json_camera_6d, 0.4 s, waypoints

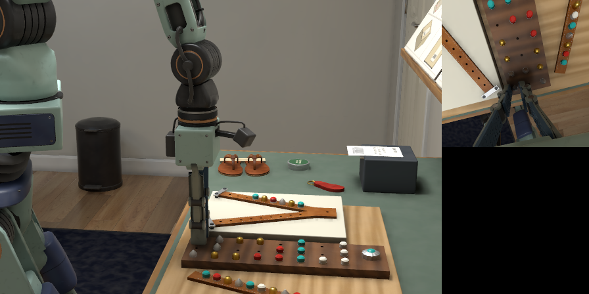R -35 137 1181, 1 96 27, -12 26 -96, 20. Base. Camera 498, 0 -96 -27
{"arm": {"position": [-0.035, 0.137, 1.181], "rotation": [0.992, 0.024, -0.122, -0.124, 0.264, -0.957], "gripper": 0.020}, "base": [0.000, 0.000, 0.000]}

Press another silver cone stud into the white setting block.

{"arm": {"position": [-0.035, 0.137, 1.181], "rotation": [0.992, 0.022, -0.123, -0.124, 0.262, -0.957], "gripper": 0.000}, "base": [-0.001, 0.001, 0.000]}
